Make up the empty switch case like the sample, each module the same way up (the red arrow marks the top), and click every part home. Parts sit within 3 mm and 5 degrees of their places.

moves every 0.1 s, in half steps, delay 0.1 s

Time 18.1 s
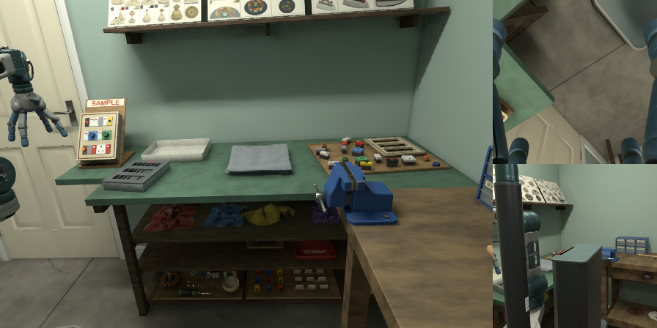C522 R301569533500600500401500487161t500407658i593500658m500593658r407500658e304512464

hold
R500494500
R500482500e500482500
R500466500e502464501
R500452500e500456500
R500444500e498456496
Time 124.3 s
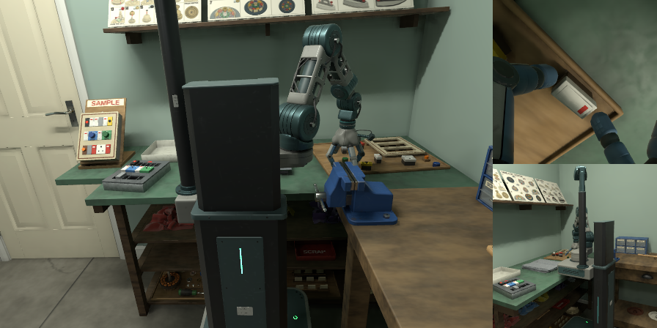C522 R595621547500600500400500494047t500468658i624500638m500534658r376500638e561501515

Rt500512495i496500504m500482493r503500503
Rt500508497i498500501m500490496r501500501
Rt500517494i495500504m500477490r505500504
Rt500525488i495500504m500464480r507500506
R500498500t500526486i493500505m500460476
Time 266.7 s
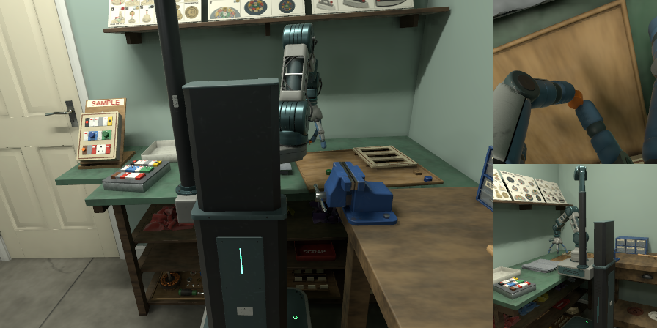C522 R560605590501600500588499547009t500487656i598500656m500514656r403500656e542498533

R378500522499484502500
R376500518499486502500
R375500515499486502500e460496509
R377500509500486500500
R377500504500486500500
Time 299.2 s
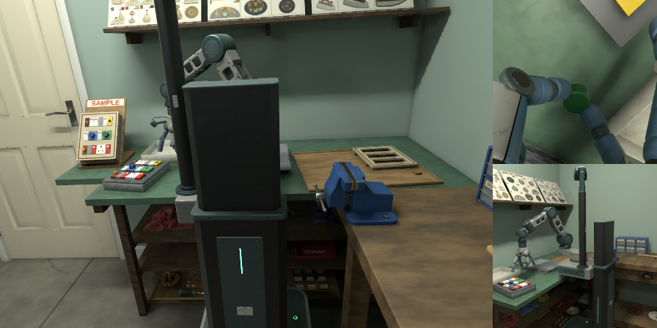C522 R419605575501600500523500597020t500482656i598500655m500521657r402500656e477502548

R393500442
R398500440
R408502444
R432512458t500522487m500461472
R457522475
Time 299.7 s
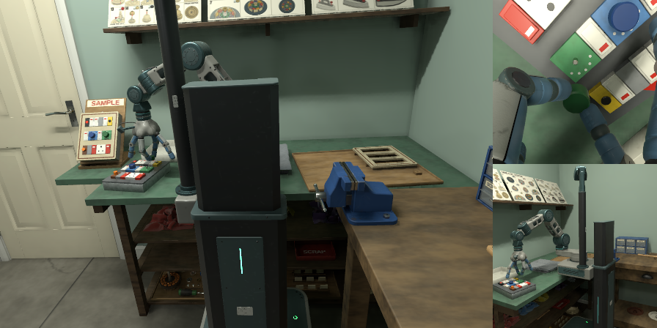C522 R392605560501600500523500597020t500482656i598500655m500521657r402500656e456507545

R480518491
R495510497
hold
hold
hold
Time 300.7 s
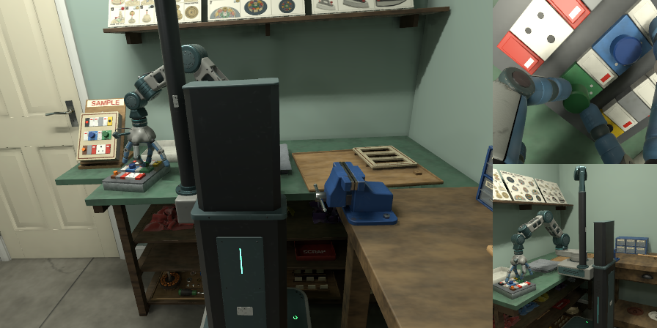C522 R388611557496600499523501597020t500482656i598500655m500521657r402500656e452509544

R500510500
hold
hold
hold
Rt500511494m500478488
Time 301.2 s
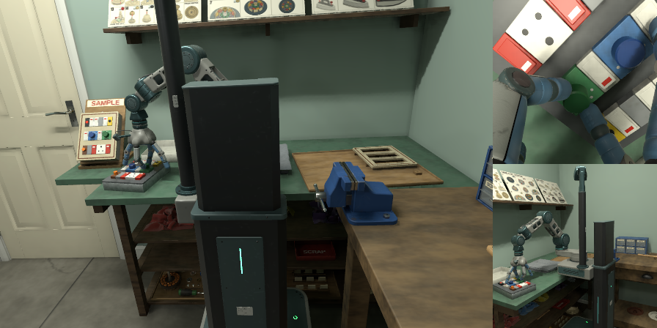C522 R388612557496600500523501597020t500482656i598500655m500521657r402500656e451510544

Rt500501500m500501500
Rt500498500m500502500
Rt500496500m500504500
hold
hold
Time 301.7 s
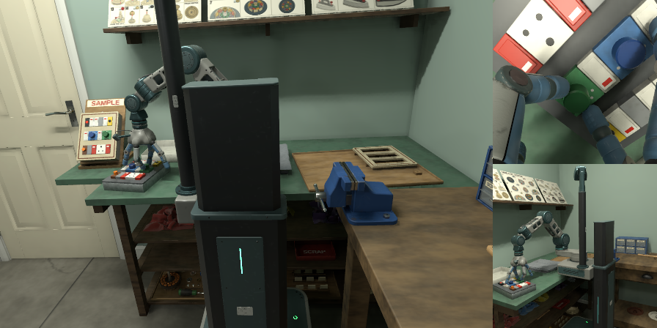C522 R388612557496600499523501597028t500478656i598500655m500525657r402500656e451510544

Rt500497500i510500495m500501500r490500495
Rt500496501i515500492m500501500r483500490
R501490503i515500491m500501500r482500489
R500474504t500498501i514500490m500501500r486500490
R504472516i512500490r489500491
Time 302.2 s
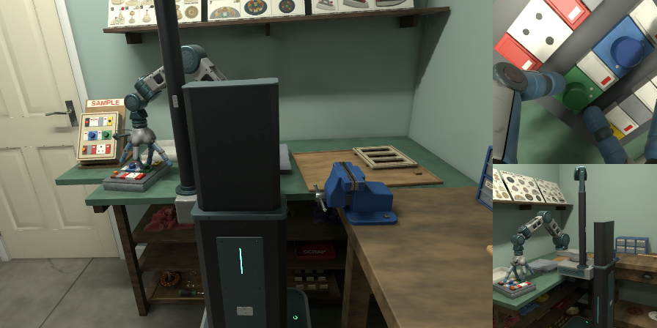C522 R388611557496600499523501597034t500474657i612500648m500526657r386500646e451510544

R509484536t500499500i509500493e517506515
R511500541t500499500r495500496e510510518
R506512522i503500498
R500518504
R499518497m500501500
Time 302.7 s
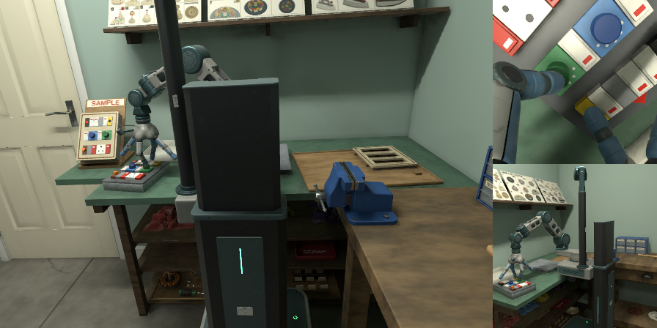C522 R390610564496600499523502597034t500474656i624500638m500527657r376500638e454511547

R502520501
Rt500497502
Rt500496503
Rt500495503
Rt500495503
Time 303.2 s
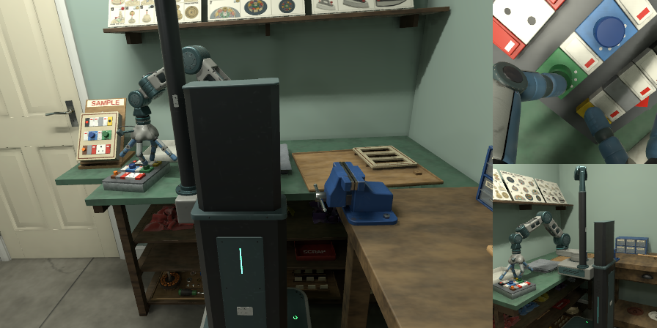C522 R390610563496600498522503597034t500475656i624500638m500528657r376500638e453511547

R502506504t500479503m500513500
R504488505t500468502m500525500
R526478506503498499500t500454500m500534500
R564474517t500456496m500538500
R598482530502498501500t500466498m500539500
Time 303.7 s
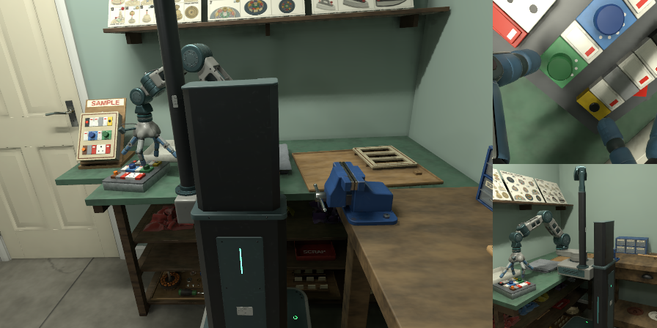C522 R394607565496600499522502598100t500436658i624500638m500555658r376500638e456509547

R616492535500496500500t500480501m500531500
R622498537m500520499
R623500535499498497500t500496501
R624500533499496497500
R625500532
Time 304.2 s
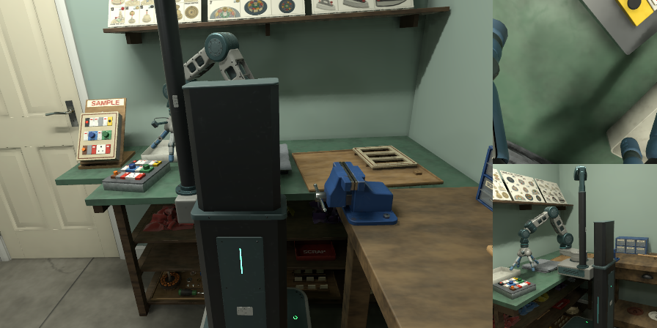C522 R426605575496600499519501598161t500407658i624500638m500593658r376500638e479501547

R624500529501496498500
R625500527
R625500524499498497500
R626500523499498497500
R626500523499496497500
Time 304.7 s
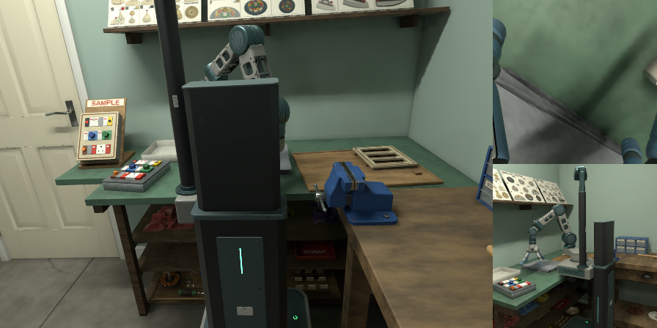C522 R460605582497600499516501599161t500406658i624500638m500593658r376500638e502497543

R626500523
R626500523501498498500
R626500523501496498500
R626500523
R627500521499498497500e550506490
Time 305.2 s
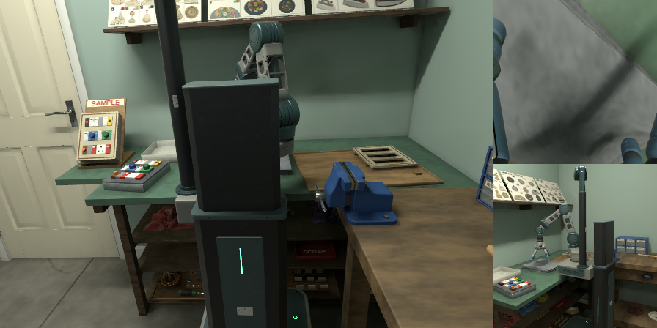C522 R498605589497600500512501599161t500406658i624500638m500593658r376500638e521495537

R627500521499498497500
R628500519501496498500
R625502520501496498500
R625500515
R628500510501498498500
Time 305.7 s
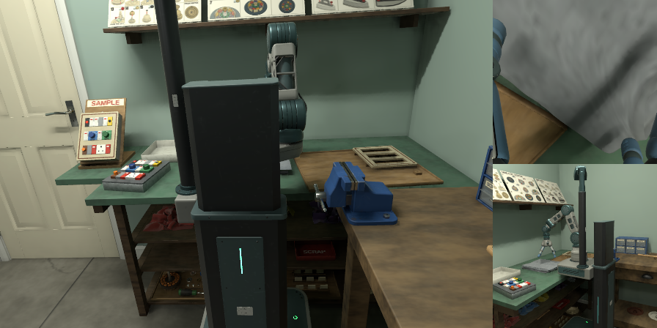C522 R533605594498600499508501600161t500406658i624500638m500593658r376500638e533497537

R628500508501496498500
R627500505
R628500503499498497500
R628500499
R627500493501496498500e556526500
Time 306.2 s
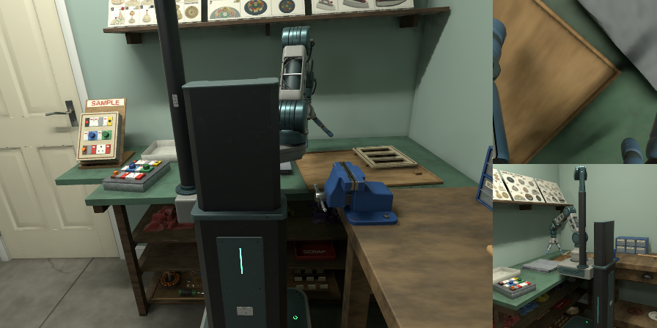C522 R568605596498600499505501600161t500406658i624500638m500593658r376500638e547502539

R627500489e558528499
R627500484502498497500e556526500
R625502480502498497500e557528498
R624502475501496498500e558532497
R624500471501496498500e558534497
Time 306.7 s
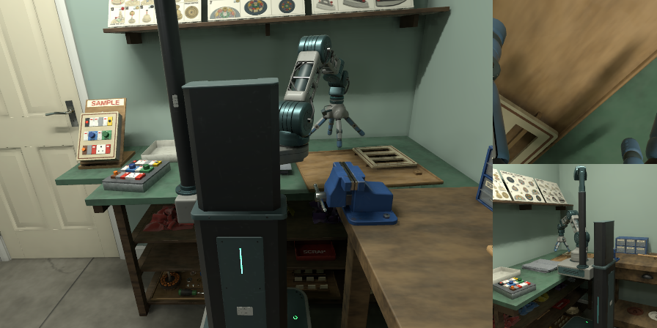C522 R599606592499600500502500600161t500406658i624500638m500593658r376500638e560508539

R622500470e560540496
R623500468499498497500
R624500466499496497500
R618512469
R606528474502498497500
